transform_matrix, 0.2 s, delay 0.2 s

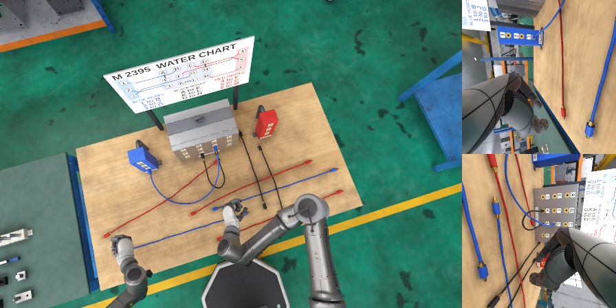R 561 -122 123, 23 -72 -66, 95 31 0, 14, tips 15 29 135, 16 72 136, 7 47 80, -11 43 71. L 563 448 115, 24 73 -64, -95 31 0, 14, tips 15 -29 134, 16 -72 135, 7 -47 80, -11 -43 71. Base. Camera 509 -47 1350, 23 -8 -97, -30 -95 1
right matrix: -0.203 0.951 0.235 0.561 0.623 0.311 -0.718 -0.122 -0.755 0.000 -0.655 0.123; gripper: 0.014; thumb: 0.015 0.029 0.135; index: 0.016 0.072 0.136; middle: 0.007 0.047 0.080; ring: -0.011 0.043 0.071
left matrix: -0.196 -0.951 0.238 0.563 -0.613 0.308 0.727 0.448 -0.765 -0.003 -0.644 0.115; gripper: 0.014; thumb: 0.015 -0.029 0.134; index: 0.016 -0.072 0.135; middle: 0.007 -0.047 0.080; ring: -0.011 -0.043 0.071
base: 0.000 0.000 0.000

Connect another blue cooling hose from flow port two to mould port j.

right matrix: -0.105 0.989 0.106 0.532 0.643 0.149 -0.751 -0.125 -0.758 -0.011 -0.652 0.101; index: 0.016 0.072 0.135
left matrix: -0.087 -0.990 0.109 0.534 -0.634 0.140 0.761 0.476 -0.768 -0.003 -0.640 0.100; index: 0.017 -0.073 0.136; middle: 0.006 -0.047 0.080
